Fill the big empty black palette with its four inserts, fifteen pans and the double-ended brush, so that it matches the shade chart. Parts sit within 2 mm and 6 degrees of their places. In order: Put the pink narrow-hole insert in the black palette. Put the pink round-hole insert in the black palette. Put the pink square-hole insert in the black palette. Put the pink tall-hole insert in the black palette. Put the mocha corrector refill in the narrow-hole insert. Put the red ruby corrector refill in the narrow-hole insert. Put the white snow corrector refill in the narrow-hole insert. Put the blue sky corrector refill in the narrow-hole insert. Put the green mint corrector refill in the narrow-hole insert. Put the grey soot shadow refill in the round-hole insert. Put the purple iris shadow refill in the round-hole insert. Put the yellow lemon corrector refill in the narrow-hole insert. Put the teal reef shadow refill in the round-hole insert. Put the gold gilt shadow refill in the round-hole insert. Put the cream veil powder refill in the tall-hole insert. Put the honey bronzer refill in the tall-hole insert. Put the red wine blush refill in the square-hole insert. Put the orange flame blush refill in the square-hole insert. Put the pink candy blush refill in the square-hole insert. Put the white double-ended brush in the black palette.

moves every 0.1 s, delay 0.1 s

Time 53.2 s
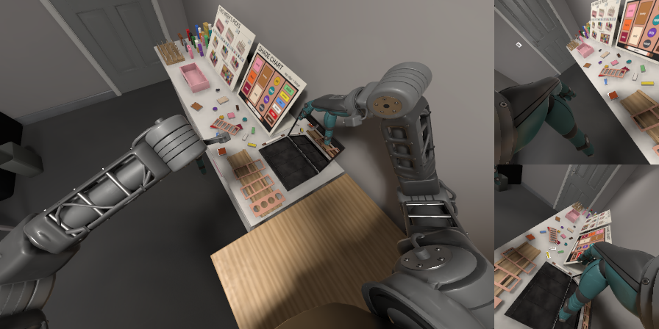C561 R550594338501600500451500587096t515488623i521606624m504606625r487607622e618609284 L458602317500600500549500413096t515512623i521394624m504394625r487393622e402574237 E471561

hold
Lm500502500
Li498500500m500519499r500511501
Li496500500m500544485r500542494
Li495500500m501555462r502564467
Lm502542456r503552448
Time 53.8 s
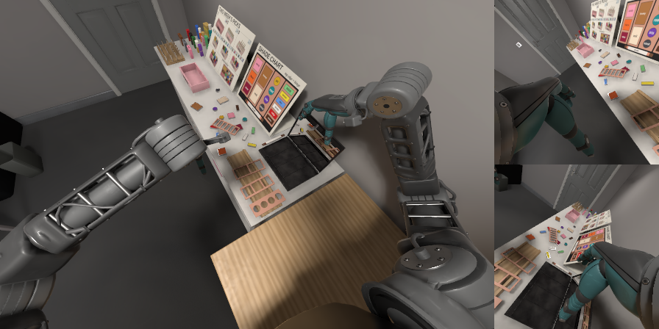C561 R550594338501600500451500587096t515488623i521606624m504606625r487607622e618609284 L458602317500600500549500413081t515512623i517394624m504438610r488436614e402574237 E471561

Li498500500m502518468r503524455
Lr501503475
Lm501501494r500500492
Lm500500496r500500496
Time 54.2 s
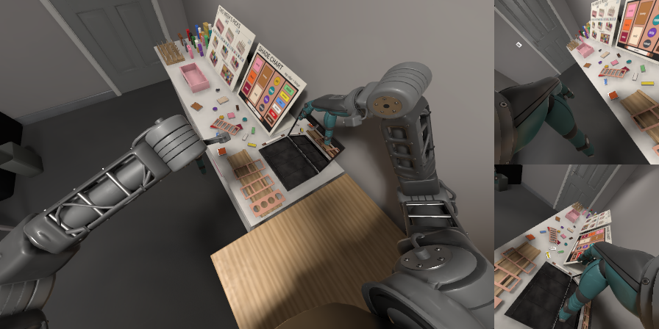C561 R550594338501600500451500587096t515488623i521606624m504606625r487607622e618609284 L458602317500600500549500413072t515512623i516395624m506456578r490460568e402574237 E471561

R500499500 L500499500
R500495500e500495500 L500495500e500495500
R500490500e500490500 L500490500e500490500
R500484500e500484499 L500484500e500484500
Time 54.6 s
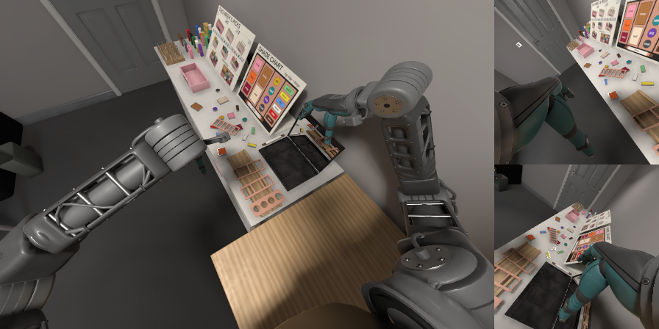C561 R550592338501600500451500587096t515488623i521606624m504606625r487607622e618607284 L458599317500600500549500413072t515512623i516394624m506456575r490460566e402572237 E471561

R500480500e500480499 L500480500e500480500
R500476500e500476500 L500475500e500476500
R500472500e500473503 L500472500e500474501
R500473500e500474503 L500473500e500475501
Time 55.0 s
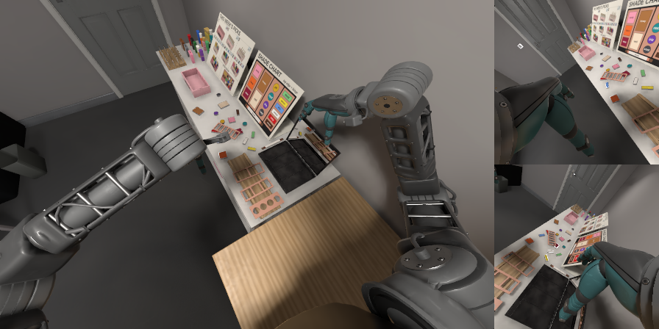C561 R554594336501600500452500588096t515488623i521606624m504606625r487607622e621609282 L461601316500600500548500413072t515512623i516394624m506456575r490460566e405574237 E471561

R500474500e500475503 L500474500e500476501
R500478500e500478501 L500478500e500478500
R500479500e500479500 L500480500e500479500
R500479500e500479499 L500480500e500479500
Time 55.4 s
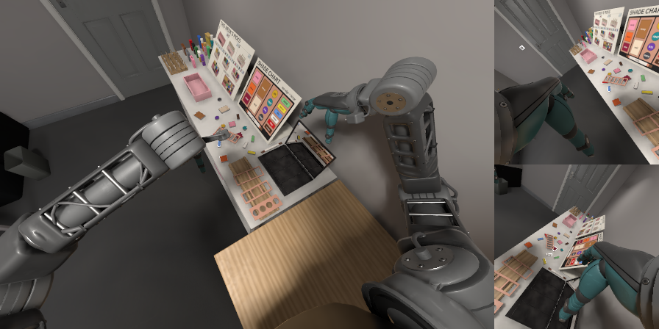C562 R553593335501600500451500587096t515488623i521606624m504606625r487607622e621609283 L461600313500600500550500413072t515512623i516394624m506456575r490460566e406574234 E471561

R500477500e500477500 L500477500e500478500
R500478500e500478500 L500477500e500478500
R500479500e500479500 L500479500e500479500
R500480500e500480499 L500480500e500479500
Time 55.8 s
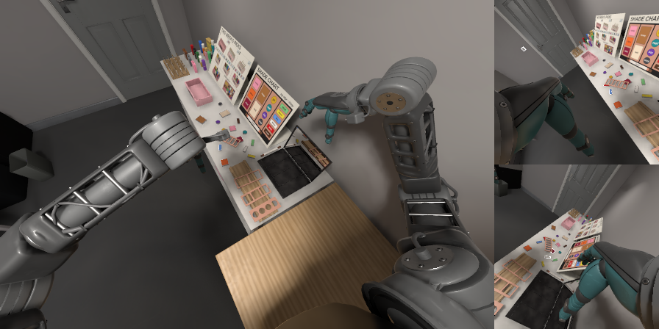C562 R553595336501600500450500587096t515488623i521606624m504606625r487607622e621610284 L461603314500600500550500414072t515512623i516394624m506456575r490460566e406576234 E471561

R500478500e500478500 L500478500e500478500
R500478501e500478500 L500479500e500478500
R500478500e500478500 L500478500e500478500
R500478500e500478500 L500477500e500478500
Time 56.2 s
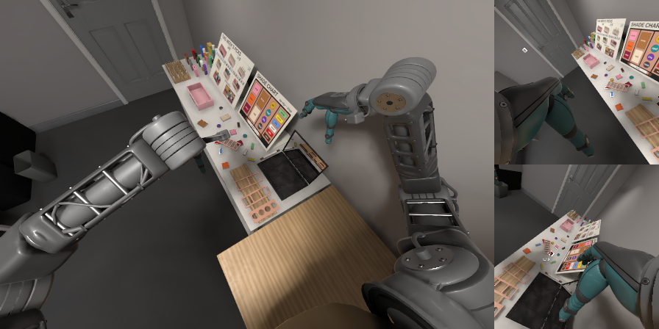C561 R549595338501600500451500587096t515488623i521606624m504606625r487607622e617611285 L457603317500600500549500413072t515512623i516394624m506456575r490460566e402577238 E471561

R500479500e500479499 L500478500e500478500
R500478500e500478500 L500478500e500478500
R500478500e500478500 L500479500e500478500
R500478500e500478500 L500478500e500478500
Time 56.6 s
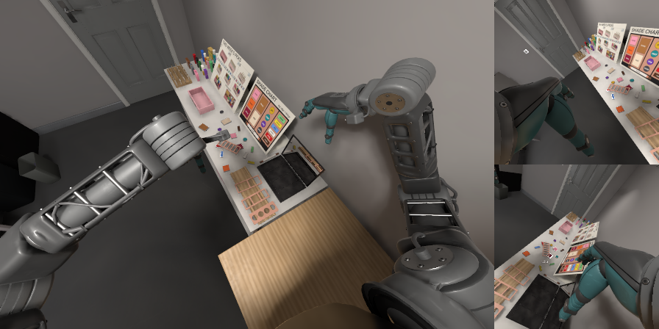C561 R555593339501600500450500587096t515488623i521606624m504606625r487607622e623609286 L463600317500600500550500413072t515512623i516394624m506456575r490460566e408575237 E471561

R500479500e500479499 L500479500e500478500
R500478500e500478499 L500478500e500478500
R500478500e500478499 L500478500e500478500
R500480500e500479498 L500480500e500478500
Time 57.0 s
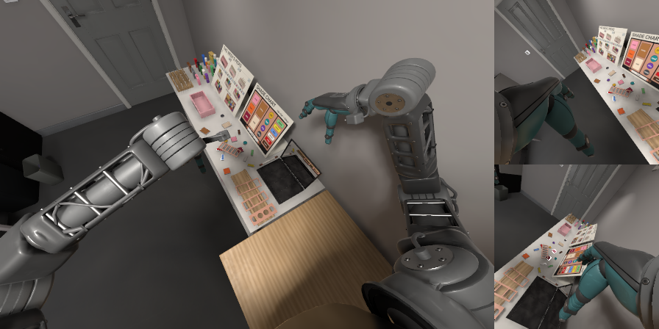C560 R559596337501600500452500588096t515488623i521606624m504606625r487607622e626610283 L466603317500600500548500412072t515512623i516394624m506456575r490460566e410576239 E471561

R500485500e500483496 L500485500e500481499
R500490500e500488497 L500490500e500487499
hold
hold
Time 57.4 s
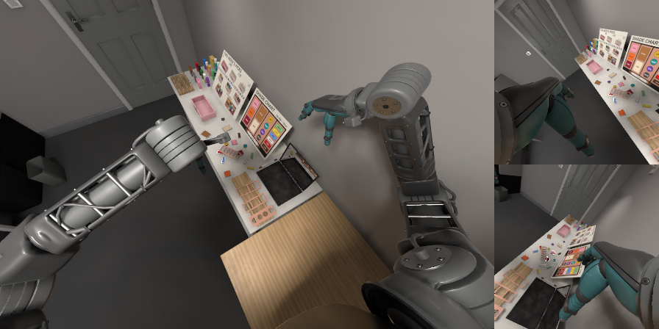C561 R553599332501600500452500587096t515488623i521606624m504606625r487607622e621613277 L461606311500600500549500413072t515512623i516394624m506456575r490460566e405578232 E471561

R500499500
hold
hold
hold
R491520491500493500500e509503486 L493515481500505500500t500490502i500510502
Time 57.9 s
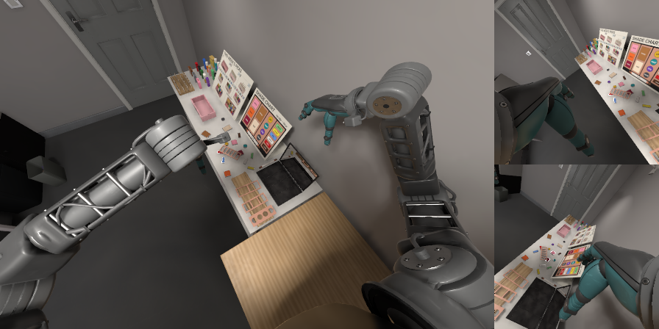C561 R553598332501600500452500587096t515488623i521606624m504606625r487607622e621613278 L461606311500600500549500413072t515512623i516394624m506456575r490460566e405578232 E471561

R482540482500485500500e509513473 L486531462500511500500t500488501i500511501
R476553475500481500500e505522466 L481543449500514500500t500487501i500513501
R476550478500481501500 L483540451500514500500t500491497i500511492
R477550479500481501500 L483541451499513500500t500490492i500513486
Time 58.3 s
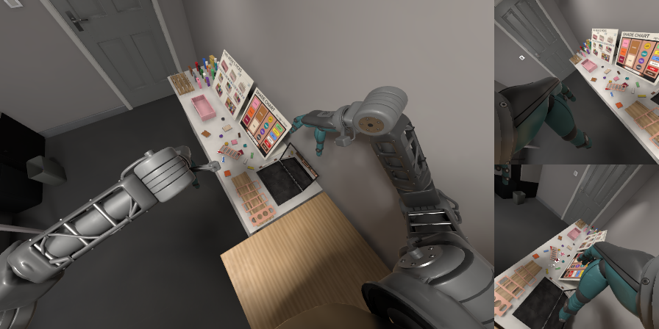C561 R546613326501600500436500577096t515488623i521606624m504606625r487607622e623619266 L456617297500600501536501407052t515499625i516408625m506456575r490460566e393585215 E471561

R477551478500481501500 L483541450499513500500t500487483i500512483
R476551477500481500500 L482541450500514499500i501510489
R476551478500481500500 L483541451500514499500t500489489i501510495
R477551478500481500500 L482541451499514500500t501489496i501510499
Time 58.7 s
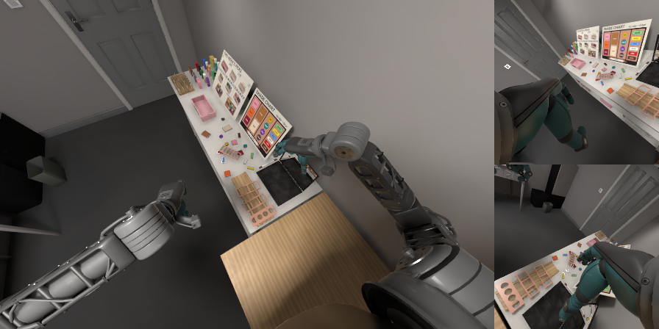C561 R537634317501600500418501557096t515488623i521606624m504606625r487607622e623625256 L449634277500600501518501402030t516485609i516424608m506456575r490460566e384590189 E471561

R477551479500482501500 L483541451499513500500t501490499i501512500e491493434
R476551478500482501500 L482541451500513499500t501491500i501511501e496487434
R477548479500483501500 L482541451500513499500t501494500i501505500
R486530487501488500500 L483541451500514500500t501495500i501504500
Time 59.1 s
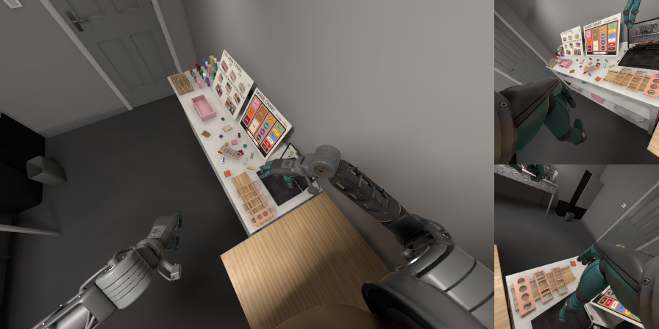C561 R527657308500600500405500531096t515488623i521606624m504606625r487607622e622627252 L441652255500600500497500400010t517472607i518438608m506456575r490460566e381586163 E471561

R494512495 L483541451500514500500t500494500
R500500500500499500500 L483541452500514500500t500503499i501504499m500500499
L482541451500513500500t501494496i502511495m500500497r500499498
L483540451500513499500t500498500i499500500m500501500r500499500
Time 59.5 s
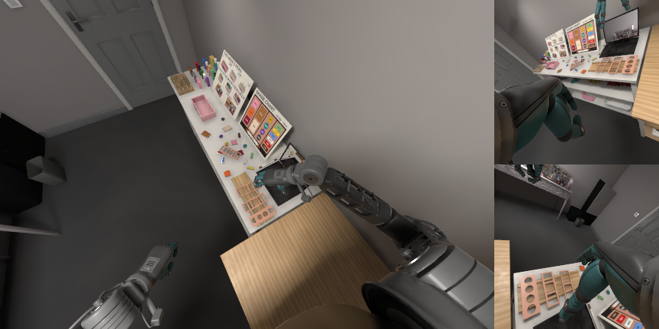C561 R525660306500600500404500527096t515488623i521606624m504606625r487607622e622627252 L435667238499600500480500402006t517469606i519441608m506456574r490460566e385579144 E471561

R500500500 L482541451500513499500t500498501m500500501r500500501
L482541452500514500500t500500501i499495502
L484539454500513500500i500498501
L488527467500509500500t500499500
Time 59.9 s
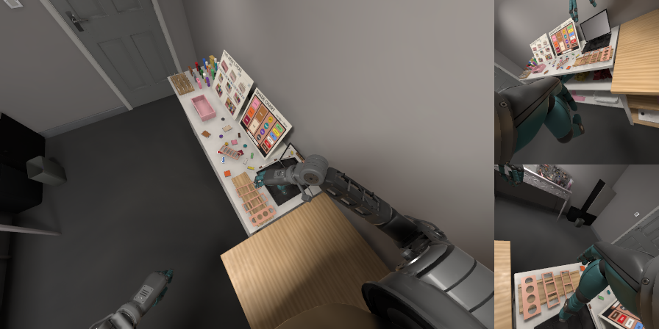C561 R525660306500600500404500527096t515488623i521606624m504606625r487607622e622627252 L428683218500600501462500408003t518466606i518441608m506456574r490460566e388574136 E471561

L493516481500505500500
L497508491499503500500
L498507492499502500500
L497507492500502500500
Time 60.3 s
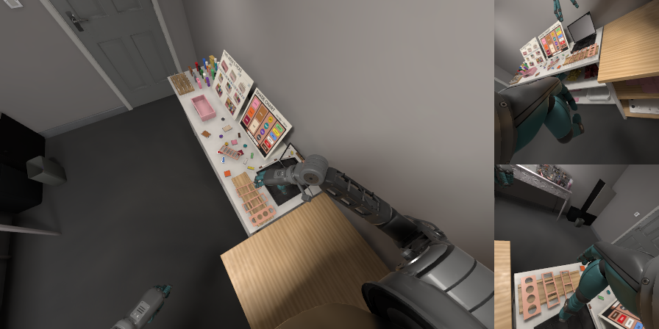C561 R525660306500600500404500527096t515488623i521606624m504606625r487607622e622627252 L425689210500600500455500411002t518465606i519441608m506456574r490460566e388574135 E471561

L497508491500503500500
L498508491
L497507492500503500500
L497507491
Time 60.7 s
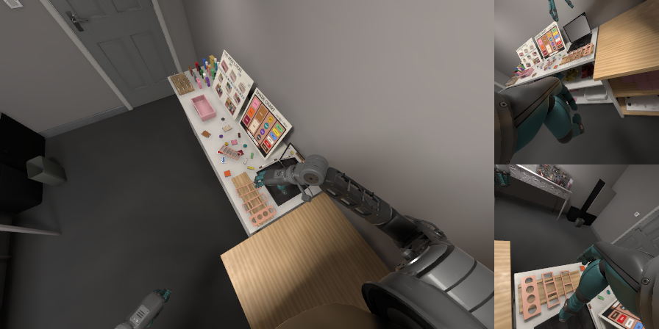C561 R525660306500600500404500527096t515488623i521606624m504606625r487607622e622627252 L424693207500600500452500412002t518465606i519441608m506456574r490460566e388574135 E471561

L497507491500503499500
Re499502498 L497507491500503499500e500501500
hold
Re499508501 L498503497e501502498
